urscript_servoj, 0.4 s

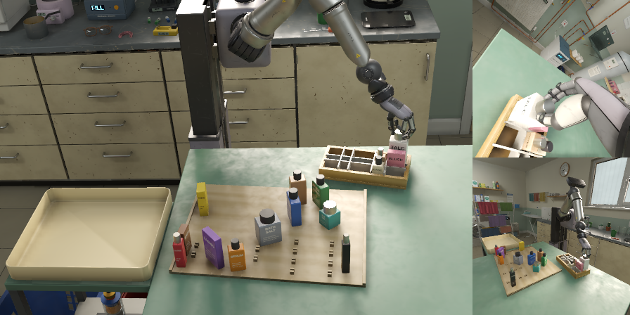R joints 143 13 -24 107 -22 2 26, 503 -373 129, -1 -2 -100, 87 -48 0, 23, tips 13 21 105, 20 57 105, 5 57 105, -8 35 51. Torso joints 816. Base. Camera 268 -1876 1102, -13 81 -57, 99 10 -8
servoj([2.5033, 0.2300, -0.4118, 1.8667, -0.3873, 0.0390, 0.4511])
rq_move(183)
set_thumb([0.013, 0.021, 0.105])
set_index([0.020, 0.057, 0.105])
set_middle([0.005, 0.057, 0.105])
set_ring([-0.008, 0.035, 0.051])
set_torso([0.816])
set_base([0.000, 0.000, 0.0000])

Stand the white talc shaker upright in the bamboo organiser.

servoj([2.4429, 0.2342, -0.4079, 1.8619, -0.3784, 0.0937, 0.4519])
rq_move(229)
set_thumb([0.013, 0.026, 0.103])
set_index([0.019, 0.056, 0.105])
set_middle([0.005, 0.053, 0.104])
set_base([0.000, 0.000, 0.0003])
